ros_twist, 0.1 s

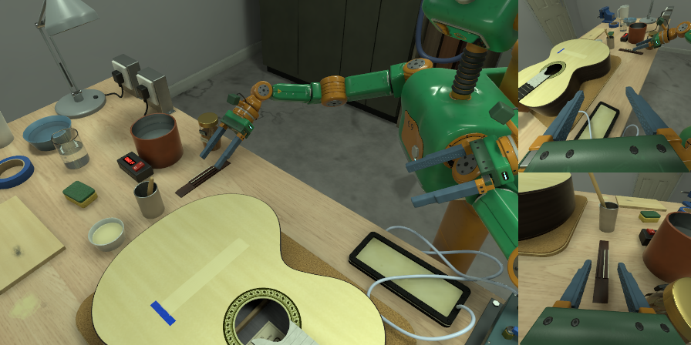R 623 -65 40, 62 61 -49, 70 -71 1, 50. L 213 231 212, 85 -15 -50, -19 -98 -4, 80. Camera 469 706 700, 3 -73 -68, -100 2 -6

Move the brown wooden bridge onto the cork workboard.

right_twist: {linear: {x: -0.017, y: -0.007, z: -0.013}, angular: {x: 0.00, y: 0.01, z: 0.08}}
right_gripper: {position: 0.050}
left_twist: {linear: {x: 0.000, y: 0.000, z: 0.000}, angular: {x: 0.00, y: 0.00, z: 0.00}}
left_gripper: {position: 0.080}
